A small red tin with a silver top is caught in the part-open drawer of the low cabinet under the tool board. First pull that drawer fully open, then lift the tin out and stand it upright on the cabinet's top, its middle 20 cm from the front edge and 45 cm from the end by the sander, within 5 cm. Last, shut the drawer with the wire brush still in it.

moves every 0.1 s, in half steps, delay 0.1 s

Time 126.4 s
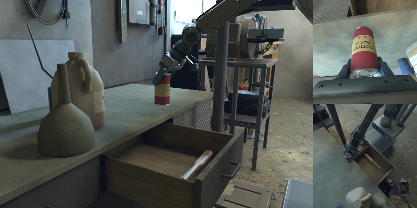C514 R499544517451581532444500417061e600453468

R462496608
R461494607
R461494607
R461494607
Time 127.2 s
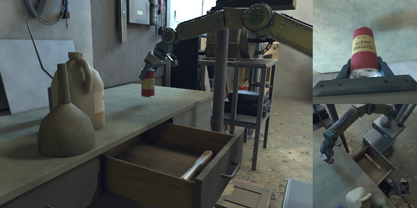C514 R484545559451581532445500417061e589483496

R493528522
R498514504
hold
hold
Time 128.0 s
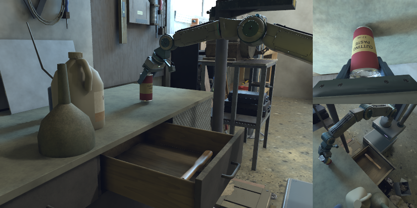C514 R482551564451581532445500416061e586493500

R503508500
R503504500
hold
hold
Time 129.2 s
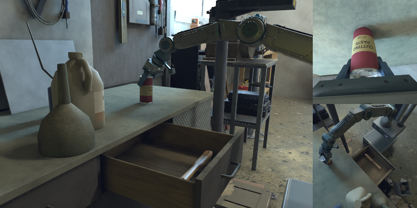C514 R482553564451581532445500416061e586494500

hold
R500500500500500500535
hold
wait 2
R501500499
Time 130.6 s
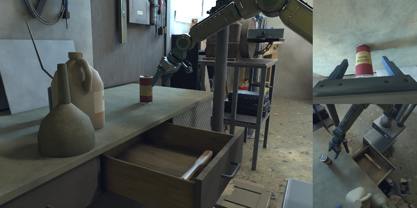C514 R501550548452582532445500416090e598467493

R553520391494498490500
R552522390492498488495
R552520390492498488500
R552520390494500487496
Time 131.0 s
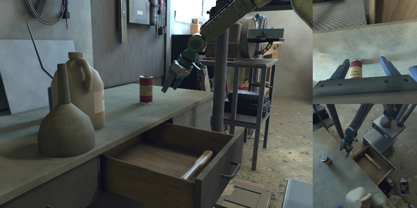C514 R511553529456585528446500416081e603455480

R551520388495500488500
R549520390494500490496
R552520393492498488500
R552520393492498488496
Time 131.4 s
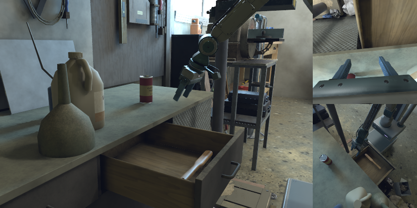C514 R522557507462589525446500416073e606449467

R552520390494498490500
R552518390494500490496
R552518393494500490500
R552518393492500488496
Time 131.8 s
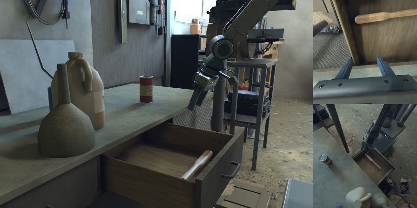C514 R534562482469593519447500415065e610444456

R552518393492498488500
R551518391494498490495
R552518393494500490500
R553520391494500490496
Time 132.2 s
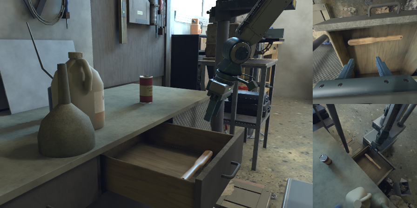C514 R544565460476596515447500415056e614442447

R552522393494498490500
R550526394494498490500
R541544410495500491500
R533566431
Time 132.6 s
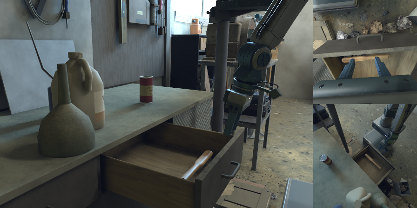C514 R555570438482598511448500415052e616441438

R517584461
R502586487501498501497
R482568510501500504500
R466540519502500506500
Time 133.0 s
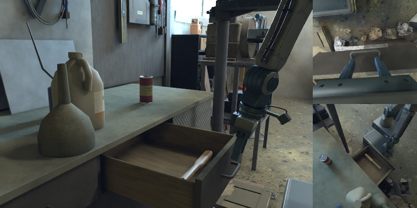C514 R557587432483598511448501415049e606449428

R454516527502500506500
R446506532505498509500
R423504546506500513500
R406502557509500516500
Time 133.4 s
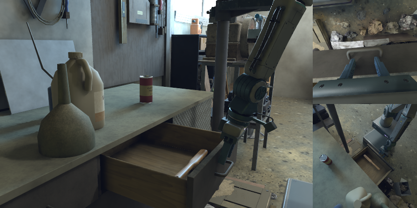C514 R547590437478597514448500414049e599454426

R394500564512500519500
R393500566512500519500
R394500564509500516500
R394500564506500513500
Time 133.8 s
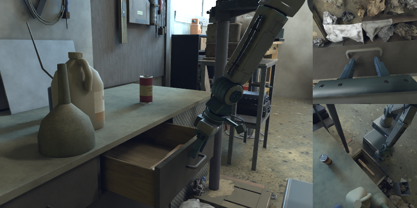C514 R527591450467592521448500415049e592461426

R396500563
R397500562e456538577
R398498563e459540584
R404498558e463544576
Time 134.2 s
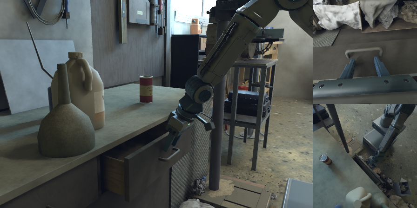C514 R506591463464590523448500415049e583469436

R422498548e471540558
R441498536e479532543
R463500522e487522525
R478500514e493514514
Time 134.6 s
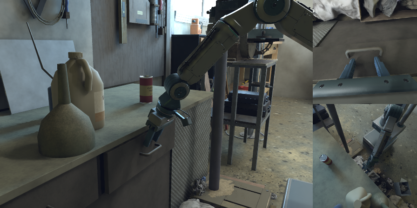C514 R491591472464590523448500415049e577477449

R490500506e497508505
R491500505e498504504
Re499502501
hold
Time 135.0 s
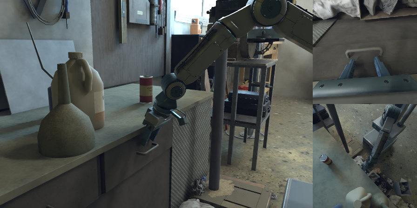C514 R489591473464591522448500415049e576479451

hold
R504494496501500504506
R521484487501500504527
R547464472501500501500
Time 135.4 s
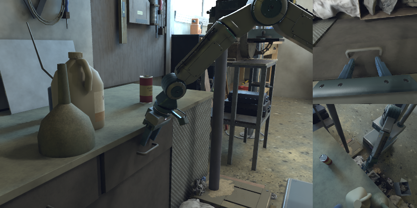C514 R490590472463590523448500415069e576479451

R566446457500500500524
R572432455
R568430459501500499509
R551444471
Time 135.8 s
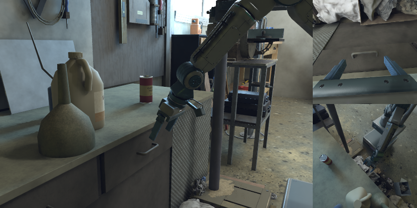C514 R501581466462590523448500415100e585466444

R534462478
R518484490499500499500
hold
R501500501
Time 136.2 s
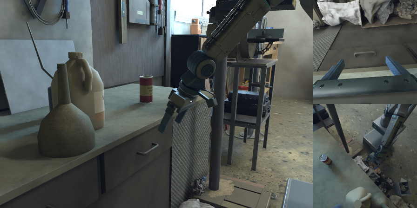C514 R508572461462590523448500415109e593457440

R500500500
hold
hold
hold
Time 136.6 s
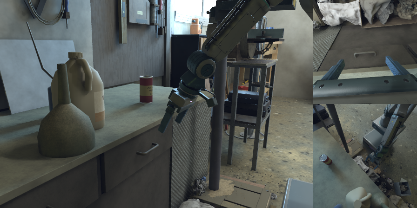C514 R509572461463590523448500415109e593457440

hold
hold
hold
hold
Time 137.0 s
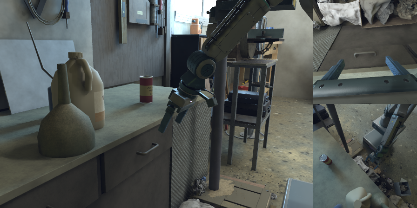C514 R509572461463590523448500415109e593457440

done
